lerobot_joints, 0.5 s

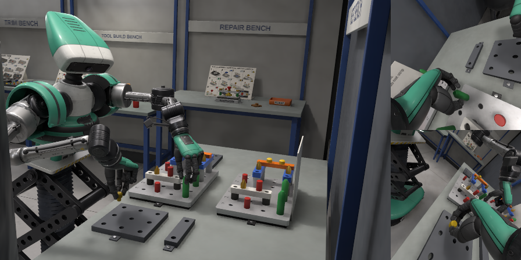R joints 43 72 -20 99 115 -91 -68, 448 -326 61, -1 7 -100, 3 100 7, 12, tips 15 32 124, 24 59 125, 6 60 125, -10 43 56, -22 42 51. L joints 103 2 -88 69 70 -60 34, 595 -162 71, 1 0 -100, -79 61 -1, 29, tips 14 -25 124, 24 -68 125, 7 -70 125, -10 -42 57, -22 -41 52. Torso joints 176. Base. Camera 953 -1227 504, -29 93 -24, 95 30 4
{"right_j1.pos": 43.1, "right_j2.pos": 72.0, "right_j3.pos": -19.8, "right_j4.pos": 98.5, "right_j5.pos": 115.3, "right_j6.pos": -91.0, "right_j7.pos": -68.1, "right_grip.pos": 13, "right_thumb_x.pos": 15.1, "right_thumb_y.pos": 31.8, "right_thumb_z.pos": 123.7, "right_index_x.pos": 23.5, "right_index_y.pos": 58.7, "right_index_z.pos": 125.0, "right_middle_x.pos": 6.3, "right_middle_y.pos": 59.7, "right_middle_z.pos": 125.3, "right_ring_x.pos": -10.1, "right_ring_y.pos": 43.4, "right_ring_z.pos": 55.6, "right_little_x.pos": -21.8, "right_little_y.pos": 41.6, "right_little_z.pos": 50.8, "left_j1.pos": 103.3, "left_j2.pos": 2.4, "left_j3.pos": -88.2, "left_j4.pos": 69.2, "left_j5.pos": 70.1, "left_j6.pos": -60.1, "left_j7.pos": 34.3, "left_grip.pos": 30, "left_thumb_x.pos": 14.4, "left_thumb_y.pos": -24.9, "left_thumb_z.pos": 124.3, "left_index_x.pos": 23.5, "left_index_y.pos": -67.7, "left_index_z.pos": 125.2, "left_middle_x.pos": 6.8, "left_middle_y.pos": -69.7, "left_middle_z.pos": 125.2, "left_ring_x.pos": -10.4, "left_ring_y.pos": -42.0, "left_ring_z.pos": 56.7, "left_little_x.pos": -22.2, "left_little_y.pos": -41.3, "left_little_z.pos": 52.2, "t1.pos": 176.1, "forward.pos": 0.0, "left.pos": 0.0, "turn_left.pos": 0.0}

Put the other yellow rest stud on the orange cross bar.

{"right_j1.pos": 57.5, "right_j2.pos": 58.6, "right_j3.pos": -27.6, "right_j4.pos": 105.4, "right_j5.pos": 102.5, "right_j6.pos": -86.4, "right_j7.pos": -41.4, "right_grip.pos": 0, "right_thumb_x.pos": 16.1, "right_thumb_y.pos": 45.8, "right_thumb_z.pos": 119.7, "right_index_x.pos": 22.5, "right_index_y.pos": 52.7, "right_index_z.pos": 123.0, "right_middle_x.pos": 6.3, "right_middle_y.pos": 51.7, "right_middle_z.pos": 122.3, "right_ring_x.pos": -10.2, "right_ring_y.pos": 43.7, "right_ring_z.pos": 55.4, "right_little_x.pos": -21.4, "right_little_y.pos": 41.6, "right_little_z.pos": 50.8, "left_j1.pos": 107.2, "left_j2.pos": 13.8, "left_j3.pos": -85.5, "left_j4.pos": 81.1, "left_j5.pos": 74.5, "left_j6.pos": -64.2, "left_j7.pos": 32.9, "left_grip.pos": 37, "left_thumb_x.pos": 14.5, "left_thumb_y.pos": -21.5, "left_thumb_z.pos": 124.2, "left_index_x.pos": 23.5, "left_index_y.pos": -72.3, "left_index_z.pos": 125.2, "left_middle_x.pos": 6.8, "left_middle_y.pos": -72.2, "left_middle_z.pos": 125.2, "left_ring_x.pos": -10.3, "left_ring_y.pos": -40.0, "left_ring_z.pos": 66.3, "left_little_x.pos": -20.9, "left_little_y.pos": -39.6, "left_little_z.pos": 58.3, "t1.pos": 177.2, "forward.pos": 0.0, "left.pos": 0.0, "turn_left.pos": 0.0}
